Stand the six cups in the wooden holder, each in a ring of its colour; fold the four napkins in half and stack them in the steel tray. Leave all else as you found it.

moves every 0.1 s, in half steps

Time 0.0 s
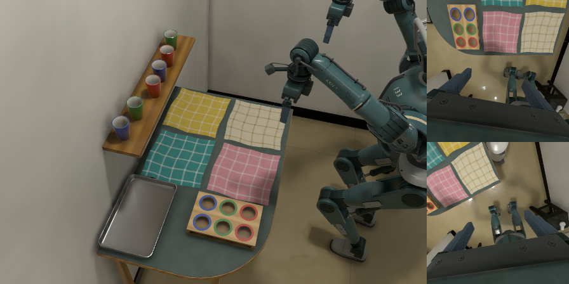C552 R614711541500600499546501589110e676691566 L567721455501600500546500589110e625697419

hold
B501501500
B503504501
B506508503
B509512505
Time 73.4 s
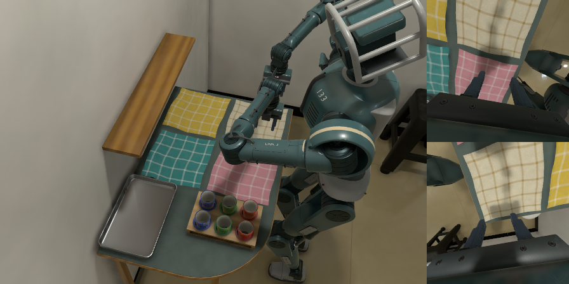C552 R574790546500600500403500525054e626711592 L561790497500600500597500475055e524737430

B499477500
B500484500
B500493500
hold
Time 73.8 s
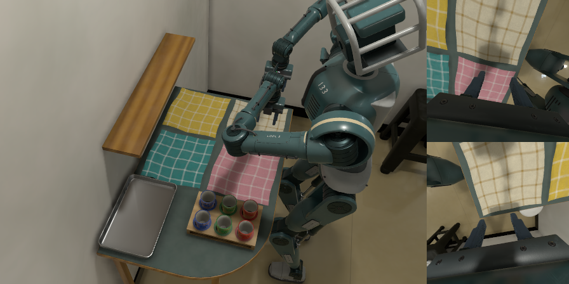C552 R575790552500600500403500525054e629711599 L562790503500600499597500475055e526737437

hold
hold
hold
hold
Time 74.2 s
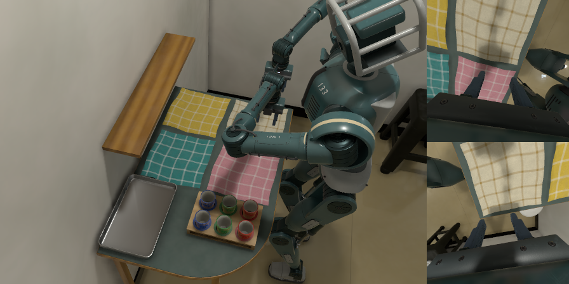C552 R575790551500600500403500525054e628711599 L562790503500600500597500475055e526737437

hold
R493500503 L495500505
R486498509 L488500510
R476498515 L480500516
R470498518 L473500521
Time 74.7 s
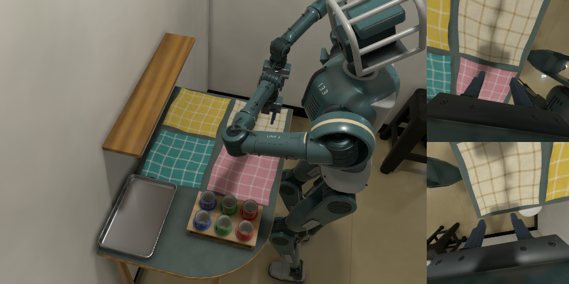C552 R572790553500600500403500525054e627710599 L560790505500600500597500475055e526737437

R467496520 L471500522
R467496520 L473500523
R474498517 L478500518
R481498510 L485500513
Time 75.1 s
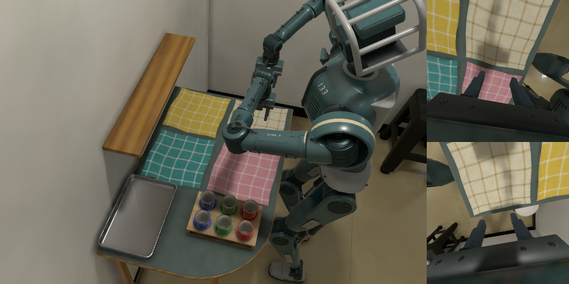C552 R566789557500600500403500525054e623710599 L554790509500600499597500475055e527736439

R491500504 L492500507
R498500502
hold
hold
R500504500e504510503 L500504500
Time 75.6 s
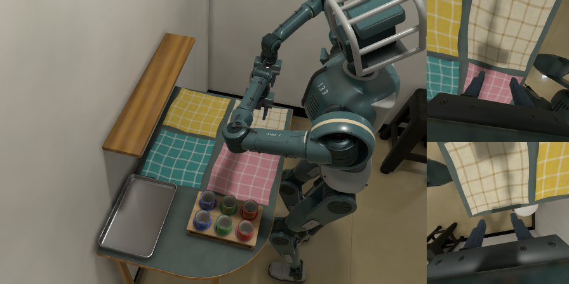C552 R564789558500600500403500525054e622709599 L553790510500600500597500475055e527736440

R500514500e504520501 L500514500e498512498
R502528500e502530500 L500526500e498526498
R500540500e500538500 L500538500e500538498
R500550500e496542499 L500550500e502544498
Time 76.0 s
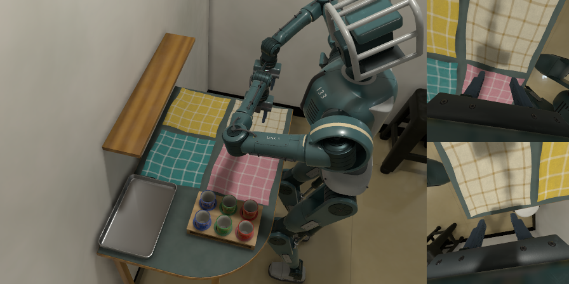C552 R565795558500600500403500525054e623716599 L553796510500600500597500475055e527741439

R500544500e498538500 L500546500e500540498
R500540500e498538500 L500540500e500540500
R500538500e500540500 L500538500e498540500
R500542500e500542500 L500542500e500542500
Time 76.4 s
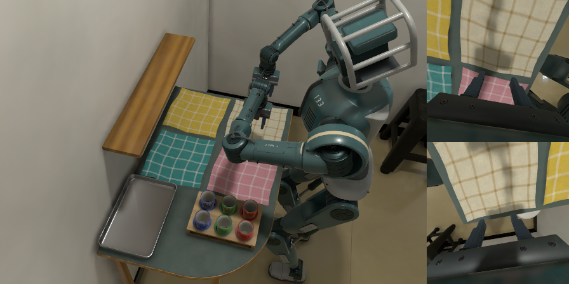C552 R565805558500600500403500525054e622724599 L553806510500600500597500475055e527750439

R500540500e500542500 L500542500e500540500
R500538500e500540500 L500538500e500540500
R500540500e500540500 L500540500e500540500
R500540500e500540500 L502540500e500540500
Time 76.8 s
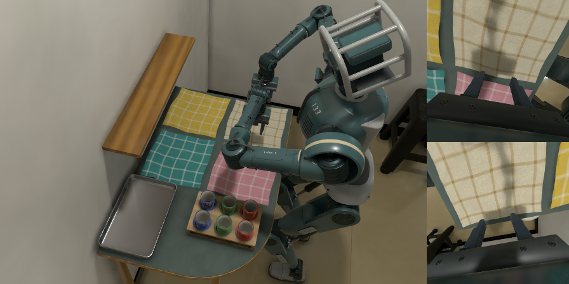C552 R565814558500600500403500525054e622733599 L553815510500600500597500475055e527759439

R500538500e500540500 L500538500e500540500
R500530500e504538501 L500530500e498536500
R500518500e506530499 L500520500e496526499
L500506500
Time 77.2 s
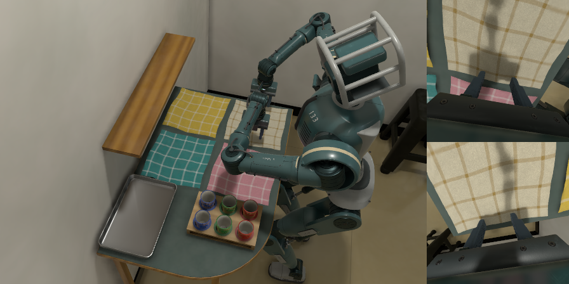C552 R565820558500600500403500525054e623741599 L553822510500600500597500475055e527767440

hold
hold
hold
hold
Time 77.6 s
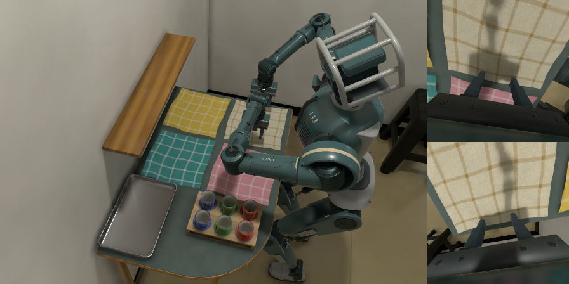C552 R565820558500600500403500525054e623742599 L553821510500600500597500475055e527767440

R500506500 L500506500
R500512502 L502512500
R500520502 L502516498
R502524502 L502520498
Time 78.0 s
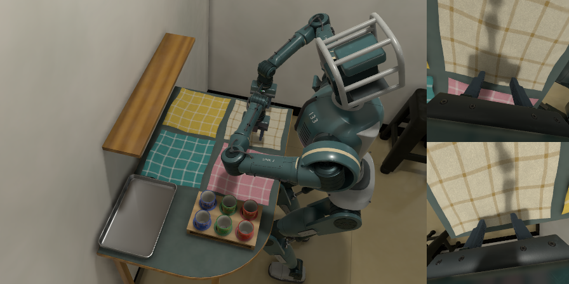C552 R565823558500600500403500525054e622742599 L553824510500600500597500475055e527768440

R502524502502502500500 L502522498
R500520502 L502520498
R500516500500500500500 L502516500
R500514500 L500514500502500500500
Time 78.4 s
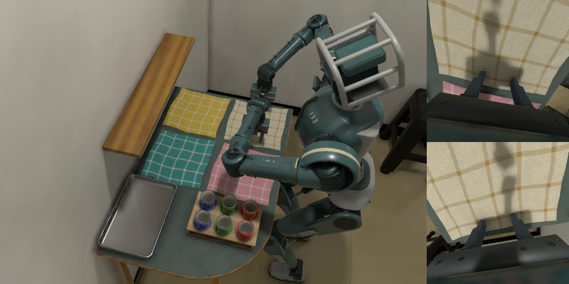C552 R565827558500600500403500526054e621743599 L554828510500600500597500475055e528770439

R500512500 L500512500
R500510500 L500510500
R500508500 L500508500
R500510500 L500510500
hold
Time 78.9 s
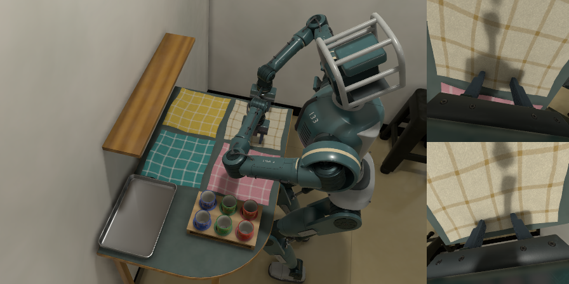C552 R565828558500600501403499526054e620743599 L554829510500600501597500475055e528771439

L500510500500500500500
hold
hold
R500510500498500500495 L500508500500500500494
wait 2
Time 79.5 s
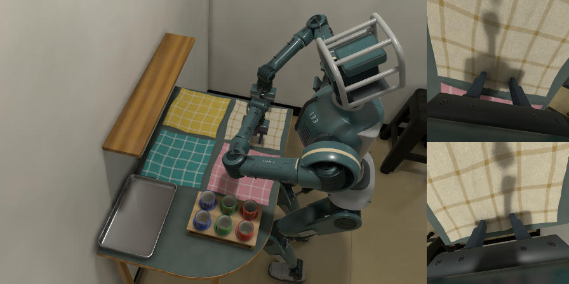C552 R565828558499600500403499526050e620743599 L554829510500600500597500474050e528771439

hold
R500510500500500498493 L498508500500500500494
hold
hold
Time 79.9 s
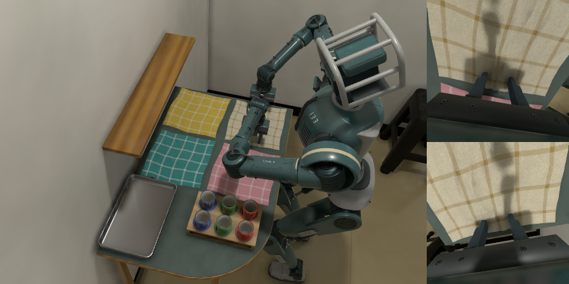C552 R564828558500600501403499526044e620743599 L554829510501600501597500474044e528771439

R504510501498500500500
hold
hold
R500502502500500500500 L500500502
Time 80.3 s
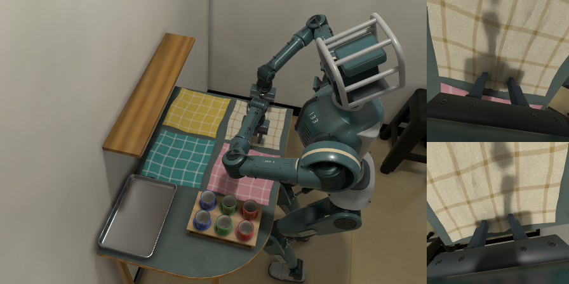C552 R564828558499600500403499526044e620743599 L554829510500600501597500474044e528771439

hold
R500502500 L500502500
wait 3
R500504500 L500504500
R500506500 L500506500
hold
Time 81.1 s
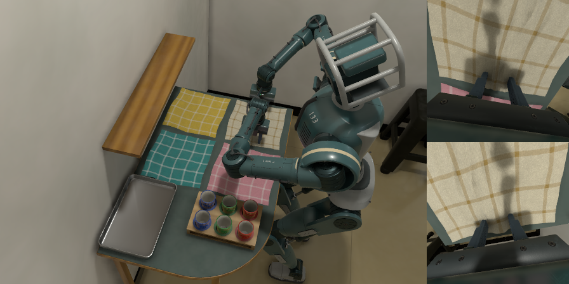C552 R564828558499600500403499526043e620743599 L554829510500600501597500474043e528771439

R500506500500500500490 L500506500500500500490
R500506500500500500490 L500506500500500500490
R500506502500500500496
hold
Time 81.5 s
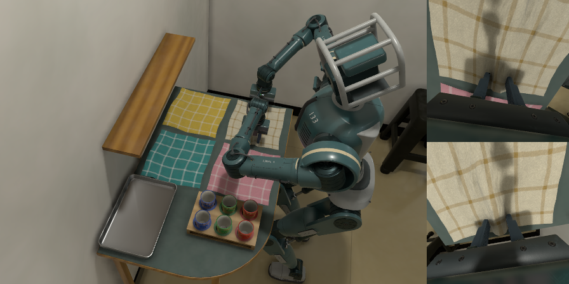C552 R564828558499600501403499525035e620743599 L554829510500600501597500474034e528771439

R500506502500500500492 L498506500500500500493
hold
hold
hold
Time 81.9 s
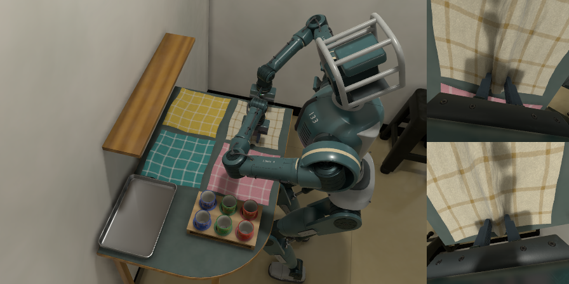C552 R564828558499600501403499525028e620743599 L554829510501600501597500474028e528771439

R500506502500500500491 L498506500500500500492
hold
hold
hold
R500506500500502500492 L500506500500500500492
